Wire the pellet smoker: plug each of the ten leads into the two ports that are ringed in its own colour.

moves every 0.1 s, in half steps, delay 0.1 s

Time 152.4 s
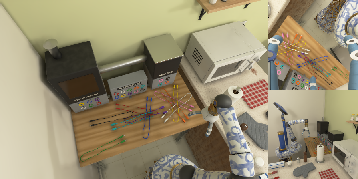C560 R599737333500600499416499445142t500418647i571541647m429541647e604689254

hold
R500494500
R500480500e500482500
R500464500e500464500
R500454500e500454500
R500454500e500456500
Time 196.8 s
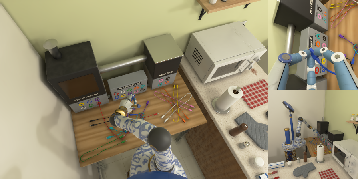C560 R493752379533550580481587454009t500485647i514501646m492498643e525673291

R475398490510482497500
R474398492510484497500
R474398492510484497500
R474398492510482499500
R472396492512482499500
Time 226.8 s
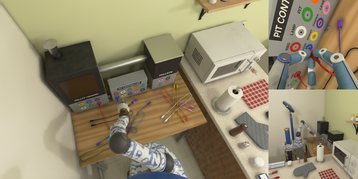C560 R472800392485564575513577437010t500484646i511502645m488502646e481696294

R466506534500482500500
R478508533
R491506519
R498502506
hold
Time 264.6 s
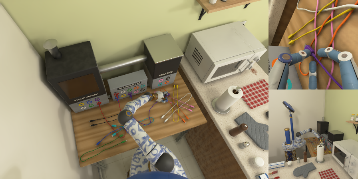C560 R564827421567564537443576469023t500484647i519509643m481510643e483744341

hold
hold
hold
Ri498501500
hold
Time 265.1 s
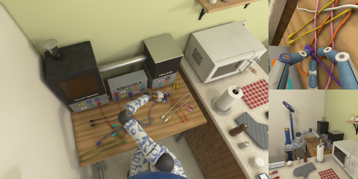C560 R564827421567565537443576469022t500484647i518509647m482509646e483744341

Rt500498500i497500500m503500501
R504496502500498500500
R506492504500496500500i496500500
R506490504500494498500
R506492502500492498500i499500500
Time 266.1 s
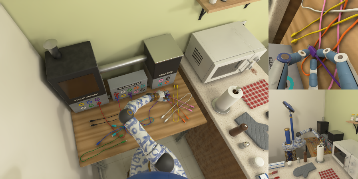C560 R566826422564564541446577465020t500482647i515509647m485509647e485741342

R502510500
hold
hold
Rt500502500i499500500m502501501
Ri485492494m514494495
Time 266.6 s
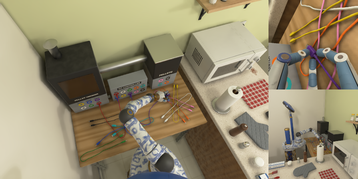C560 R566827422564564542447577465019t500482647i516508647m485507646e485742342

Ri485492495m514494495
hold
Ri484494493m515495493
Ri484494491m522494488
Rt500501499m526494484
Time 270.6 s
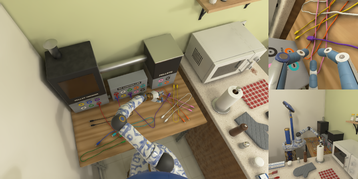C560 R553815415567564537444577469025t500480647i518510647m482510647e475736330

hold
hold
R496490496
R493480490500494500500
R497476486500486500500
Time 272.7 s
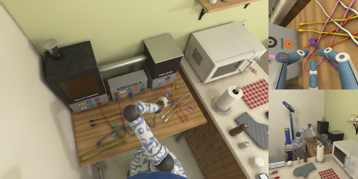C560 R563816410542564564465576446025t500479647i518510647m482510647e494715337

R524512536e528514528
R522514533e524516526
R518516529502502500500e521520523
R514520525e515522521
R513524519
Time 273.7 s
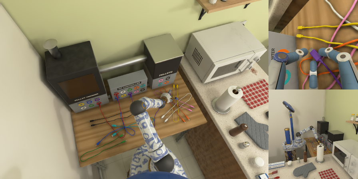C560 R572826423542564564465577447029t500477647i519511647m481511647e502727349

hold
R502506502i500504501
Ri500505501m500502500
Ri501506502
Rt500507500i488497501m511495500
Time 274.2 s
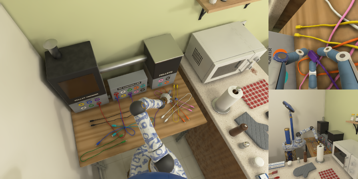C560 R572827423542564564465577447027t500477647i519507645m480510646e502728349

Ri479491493m521490493
Rm521490492
R500500502500500500500i476492486m524489486
R500498500i471495482m527492483
Rt500502499
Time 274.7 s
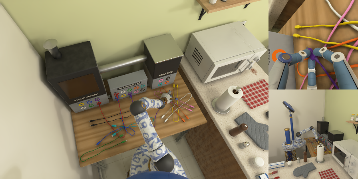C560 R572828423542564564465577447013t500484647i514500646m486502646e502728349

hold
Rt500503498i472497483
Rt500504498
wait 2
R498490496500494500500
R497480492500490500500
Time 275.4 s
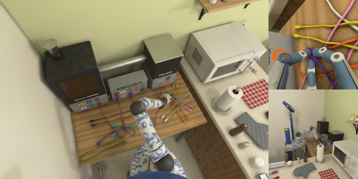C560 R572828423542564564465577447012t500485646i513499645m486502646e502728349

R495478484500488500500
R491482477500488500500
R488486471500488500500
R486490467500488500500
R484496467500486500500
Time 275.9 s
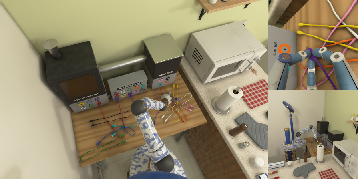C560 R570823419536564568470577443012t500485646i513499645m486502646e503721347

R484502467500486500500
R486508467500488500500
R488512469500488500500
R490516475500488500500
R491520479500488500500e509510511
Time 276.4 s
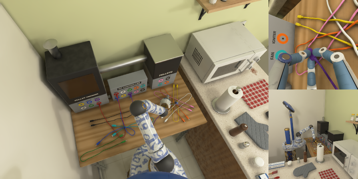C560 R565824410528564572477577440012t500485646i513499645m486502646e502720346

R495520488500490500500e511510513
R498516494500492502500e509512511
R500508498
R500502498
hold
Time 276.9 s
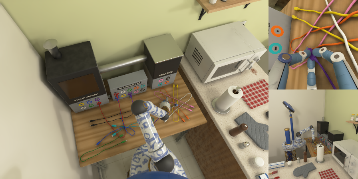C560 R564828407521564574482577439012t500485646i513499645m486502646e504723348

hold
Rt500500501i480494487m521495488
Rt500500501i492499497m508498497
Rt500500499i500501500m499500500
Rt500499499i501502500m499501500
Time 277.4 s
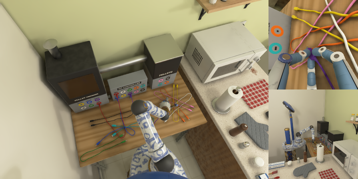C560 R564828407521564574482577439014t500484647i514498645m486502646e504723348

Rt500498499i501502500m499501499
Rt500497500i501502500m499501499
Rt500497500i502502500m498502500
Rt500499500i502502500
hold
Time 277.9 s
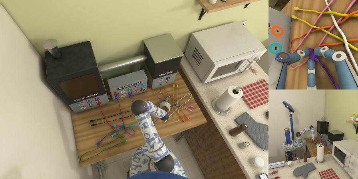C560 R564828407521564574482577439020t500481646i516501645m483504646e504723348

R500500500i501504501m499503500
R500498498i500506501m500504500
R497490490t500499500
R493480478m500504501
R488466463i501502500
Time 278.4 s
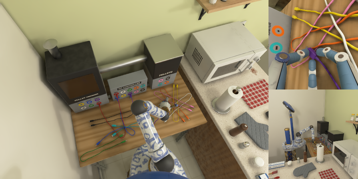C560 R564827406521564574482577439022t500480646i517507646m482508646e504722347

R485452453
R483448447t500500501i500502501
R485454449
R490482463i500501500
R497508482
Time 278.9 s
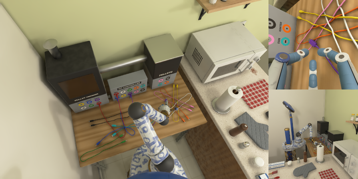C560 R560816393521564574481577439024t500480647i517510647m482509647e501710338

R500514494
R500506498
hold
hold
R503502516t500502500i498499501m502500500
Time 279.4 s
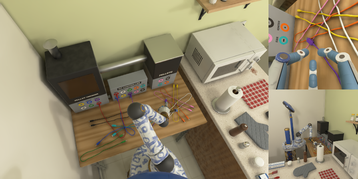C560 R559818391521564574482577439024t500480647i517510646m482509647e499711338

R506504530t500507497i493496497m508496496
R510510539t500502500i498499500m502499500
R511516541
R510522539
R508524533t500499500
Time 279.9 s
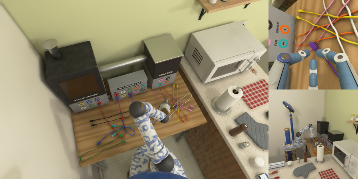C560 R562820400521564574482577439018t500483647i515508646m485508646e501714341

R504530524e509528523
R503534516
R501532508
R502524502
R500512500
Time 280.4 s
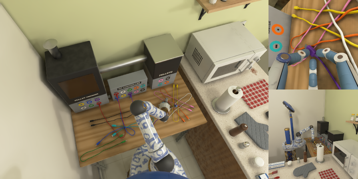C560 R563828405521564574482577439017t500482647i515506646m485506646e503722347

Ri501504501m499504501
Ri501506502
Ri502507502m499506501
Rt500502500i489498499m511498499
Ri479494493m520494493
Ri481495494m518495494
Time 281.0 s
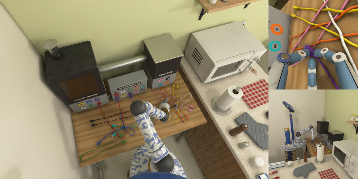C560 R563829405521564574482577439009t500483647i510503645m490503645e502723347

Rt500501500i488499496m512500496
Rt500502500i490501496
Rt500503500i490501496m511501496
Rt500503500i490501497
hold
hold
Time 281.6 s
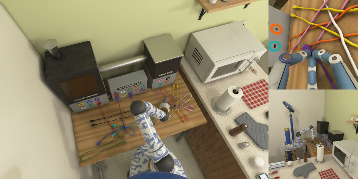C560 R563829405521564574482577439004t500485647i507501646m492501646e502724348

hold
Rt500498499i507504500m494504500
Ri513507499m487507499
Rt500497499i513508499m487508499
Rt500498499i512509498m488508498
Rt500501500i515513501m485512500
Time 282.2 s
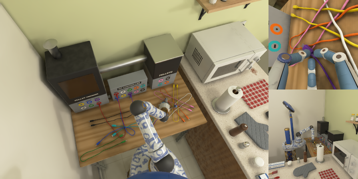C560 R563829405521564574482577439015t500484646i514503643m485504644e502724348

Ri515514505m486513504
Ri508512507m491512507
hold
Ri491498503m510497503
Ri485496502m515496502
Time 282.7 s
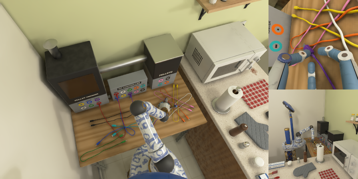C560 R563828405521564574482577439026t500485646i521508645m476508645e502723347

R502510504i484498501m516498502
Ri486502500m515502500
Ri496507501m507507500
R500504500i505512501m499513499
R500504500i506506499m497506499
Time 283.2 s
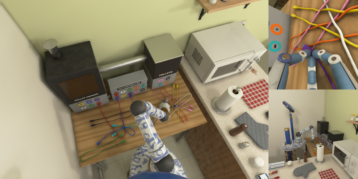C560 R563829405521564574482577439006t500485646i508502647m490502647e503724348

R500500500t500497501i509508500m493508500
R500496502i510509501m492508501
R498492504t500498500i509509502m492509502
R498492504i508507502
R500496504498502498500i505506502m496505502
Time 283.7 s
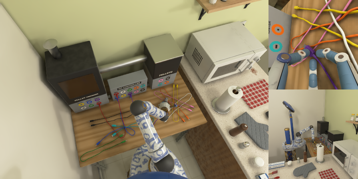C560 R562828406521564574482577439020t500482647i516509645m485509645e503722347

R500500504i503504502
R500506504i502502502
R500512502i501502502m499501502
R500516502i500502502
R500516504i500503502
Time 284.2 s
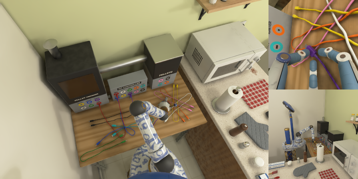C560 R562827406523564573482577438023t500482646i519509646m482509646e502722347

R500514504i500505502m500505502
hold
Rm499508503
Ri500509503m499509503
Rt500503500i486498498m514497497
Ri478495494m523496493
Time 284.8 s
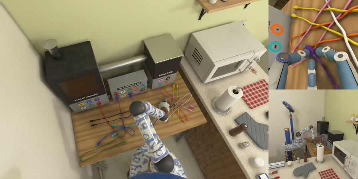C560 R562828406523564573482577439019t500482646i517505646m484505646e501723347

Rt500502500m524498491
Rt500502500i485498494m526499488
Rt500502500m527498484
Rt500502500m529498480
Rm527499480
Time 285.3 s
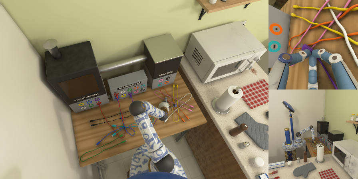C560 R562829407523564573482577438003t500484647i509500646m497501644e501724347

hold
Rt500500499m500498497
Rm495495498
Rt500500498m489492498
R500502502t500500499m492492499
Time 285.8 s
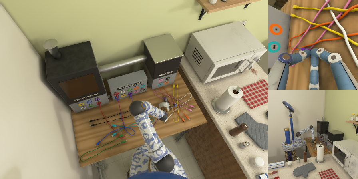C560 R562829407523564573482577439002t500485646i508496645m500502641e501724347

Rt500500501m500497500
Rm506502501
Rm508504501
hold
hold
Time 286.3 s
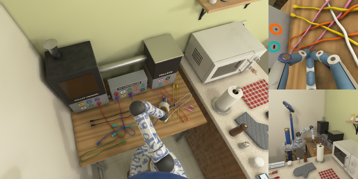C560 R562830407523564573482577438003t500484647i503499644m492496642e502724347

R502500500t500501499i506507502m494508504
Rt500496499i517514503m489511504
R502498500i519515503m488511504
R500498500i518514503m488512504
Ri515514504m494508503
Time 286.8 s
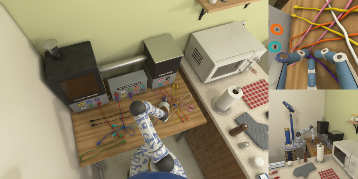C560 R562829407523564573482577439018t500481646i514505643m484504645e502724347

Ri512513504m497508502
Rm498508502
Ri510513504m498509502
R502500496i509513505m498509502
R500492494m498510502
R499488488i507512505m498509502
